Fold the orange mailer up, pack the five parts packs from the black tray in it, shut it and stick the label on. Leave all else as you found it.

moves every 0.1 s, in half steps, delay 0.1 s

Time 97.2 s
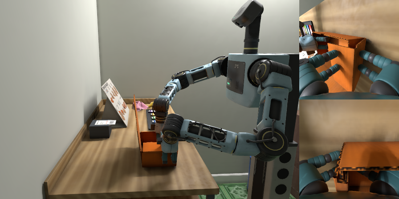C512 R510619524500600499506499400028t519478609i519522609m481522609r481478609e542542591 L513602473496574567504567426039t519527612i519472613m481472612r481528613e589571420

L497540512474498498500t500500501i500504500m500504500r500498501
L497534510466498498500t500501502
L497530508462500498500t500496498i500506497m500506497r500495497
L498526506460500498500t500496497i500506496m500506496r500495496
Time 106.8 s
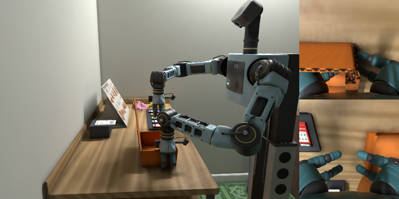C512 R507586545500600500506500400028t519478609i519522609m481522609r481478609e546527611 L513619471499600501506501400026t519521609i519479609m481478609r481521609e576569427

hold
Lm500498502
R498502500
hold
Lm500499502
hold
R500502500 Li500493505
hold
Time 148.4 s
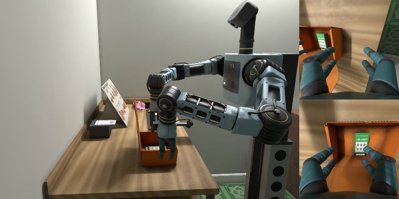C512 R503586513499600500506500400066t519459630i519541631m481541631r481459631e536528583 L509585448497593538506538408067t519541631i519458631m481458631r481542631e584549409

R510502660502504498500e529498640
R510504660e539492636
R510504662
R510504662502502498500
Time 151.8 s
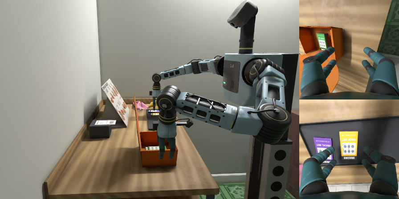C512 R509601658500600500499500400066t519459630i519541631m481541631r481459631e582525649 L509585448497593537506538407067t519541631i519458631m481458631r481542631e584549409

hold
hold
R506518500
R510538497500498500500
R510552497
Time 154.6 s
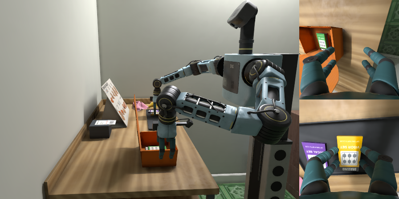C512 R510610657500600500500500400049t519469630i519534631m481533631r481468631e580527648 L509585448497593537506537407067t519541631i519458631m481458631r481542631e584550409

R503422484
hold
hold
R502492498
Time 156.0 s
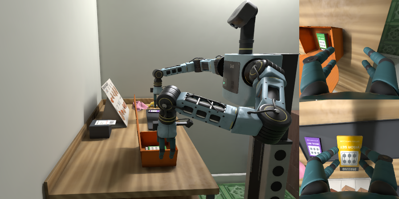C512 R510592641500600501499501400049t519469630i519534631m481533631r481468631e585523650 L510585448497593537506537407067t519541631i519458631m481458631r481542631e584550409

R497486348e447502481
R495492348e438502476
R494496346498498500500
R494496346500498500500
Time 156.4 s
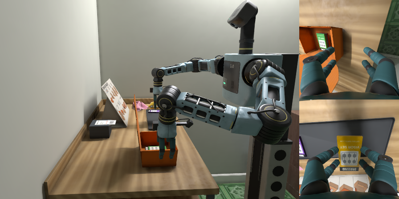C512 R509588618500600500500500400049t519469630i519534631m481533631r481468631e579523648 L509585448497593537506537407067t519541631i519458631m481458631r481542631e584549409

R496496346500496500500
R496496346
R497498348
R495498348498498500500e416508433
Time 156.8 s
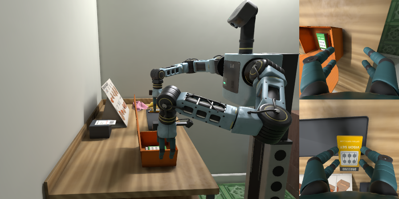C512 R508588594500600501502501400049t519469630i519534631m481533631r481468631e567525642 L509585448497593537506537407067t519541631i519458631m481458631r481542631e584549409

R495496348
R495496348498498500500
R497496348
R495496350498496502500
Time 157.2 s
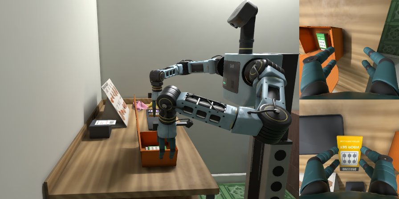C512 R507588571501600501502501400049t519469630i519534631m481533631r481468631e554526631 L509585448497593537506537407067t519541631i519458631m481458631r481542631e584549409

R497496350
R497496350e438504380
R497496348e448502377
R495496348498498500500e456500366
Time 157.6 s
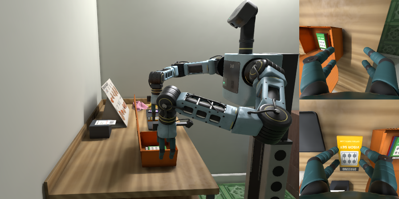C512 R505587548500600501504501400049t519469630i519534631m481533631r481468631e543528614 L509585448497593537506537407067t519541631i519458631m481458631r481542631e584549409

R495496350e465502360
R495496350498498502500e477500357
R495496350498498502500
R495500354
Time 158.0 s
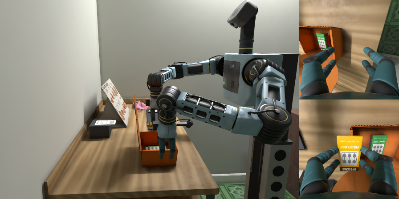C512 R504587524501600501505501400049t519469630i519534631m481533631r481468631e536528593 L509585448497593537506538407067t519541631i519458631m481458631r481542631e584549409

R496518368498498502500
R497544390
R499574426
R500594462
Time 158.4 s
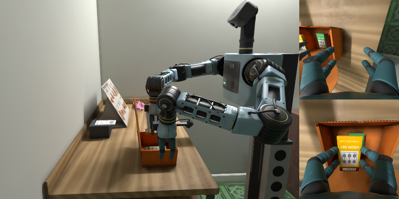C512 R503589502501600501506501400049t519469630i519534631m481533631r481468631e537529570 L509585447497593537506538407067t519541631i519458631m481458631r481542631e584549409

R499590488
R500574500
R500546504498498502500
hold
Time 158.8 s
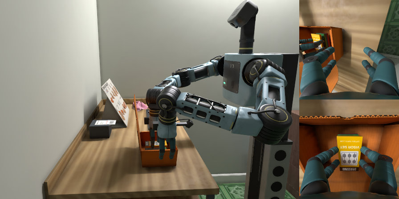C512 R503603497501600501506501400049t519469630i519534631m481533631r481468631e541535563 L509585448497593537506538407067t519541631i519458631m481458631r481542631e584549409

hold
hold
hold
hold
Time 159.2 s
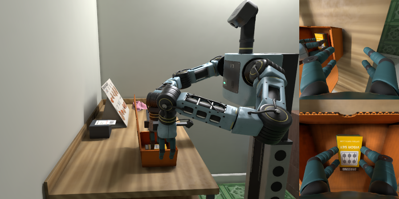C512 R503606497500600500507500400049t519469630i519534631m481533631r481468631e541537562 L509585448497593538506538408067t519541631i519458631m481458631r481542631e584549409

hold
hold
R504498506
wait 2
R502498506
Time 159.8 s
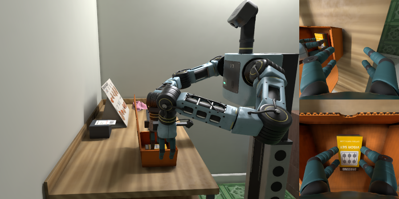C512 R503606498500600500507500400049t519469630i519534631m481533631r481468631e541537563 L509585448497593538506538408067t519541631i519458631m481458631r481542631e584549409

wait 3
Rt500510498i500482496m500483496r500516496
Rt500504499i500493499m500493499r500507499
Rt500499500i500501500m500501500r500499500
Rt500497500i500503500m500503500r500497500
Rt500496500i500505500m500504500r500496500
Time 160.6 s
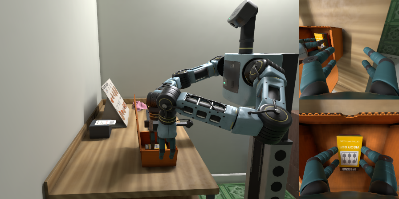C512 R503606498500600500507500400052t519467630i519535631m481534631r481466631e541537563 L509585448497593538506538408067t519541631i519458631m481458631r481542631e584549409

Rt500492500i500508500m500508500r500492500
Ri500506500m500507500
Ri500503500m500504500r500495500
Rr500498500
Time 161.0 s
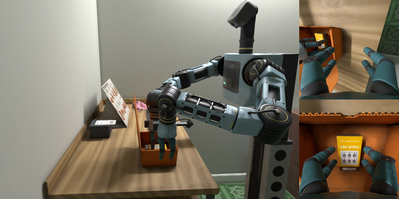C512 R503606498500600500507500400066t519460630i519542631m481541631r481460631e541537563 L509585448497593538506538408067t519541631i519458631m481458631r481542631e584549409

hold
R502498502t500500501
R502488502
R502474502
R502438502e491468509
R502402506e485450517
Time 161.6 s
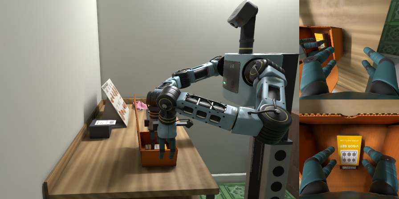C512 R503604498500600500507500400067t519459631i519542631m481541631r481459631e540536564 L509585448497593538506538408067t519541631i519458631m481458631r481542631e584549409

R504392534500502500500e477446546
R504404568
R505434606500504500500
R504464634
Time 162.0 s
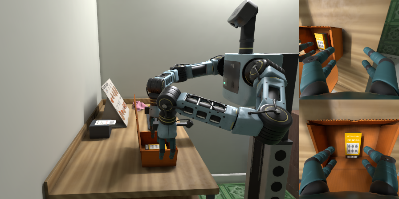C512 R503589503500600500506500400066t519459631i519542631m481541631r481459631e537529570 L510585447497593538506538408067t519541631i519458631m481458631r481542631e584549409

R503486648500504498500
R506498654502504498500e511498644
R506502656502504498500e521496637
R506502656502504498500e530494632
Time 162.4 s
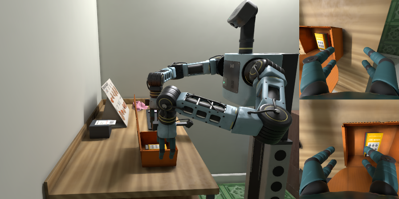C512 R503586525499600499504499400066t519459631i519542631m481541631r481459631e536528592 L509585448497593538506538408067t519541631i519458631m481458631r481542631e584549409

R506502656502504498500e540494628
R506504658502504498500
R506504658502504498500
R506504658502504498500
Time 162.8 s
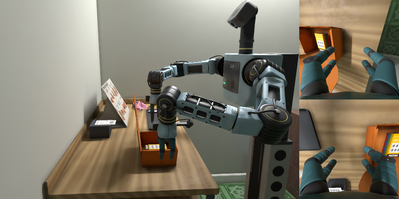C512 R504586548499600500502500400066t519459631i519542631m481541631r481459631e542527612 L509585448497593538506538408067t519541631i519458631m481458631r481542631e584549409

R506502656502506498500
R506502656
R506502656500504498500
R506504656500504498500e577486575
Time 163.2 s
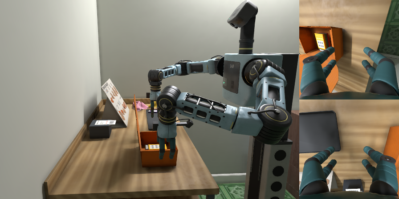C512 R504587572500600500500500400066t519459631i519542631m481541631r481459631e552527629 L509585448497593538506538408067t519541631i519458631m481458631r481542631e584549409

R506504656500504500500
R506502654502506500500
R506502654
R506502654502504500500
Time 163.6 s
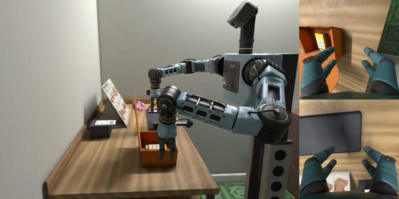C512 R505587595500600499497499400066t519459631i519542631m481541631r481459631e565525640 L509585448497593538506538408067t519541631i519458631m481458631r481542631e584549409

R506502654502504500500
R506502654502504500500
R505502652502504500500
R505502652502504500500
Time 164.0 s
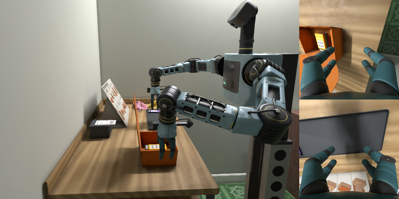C512 R505588619500600499495499400066t519459631i519542631m481541631r481459631e575524646 L509585448497593538506538408067t519541631i519458631m481458631r481542631e584549409

R505502652502504500500
R505500652502506500500
R505500652
R505502652
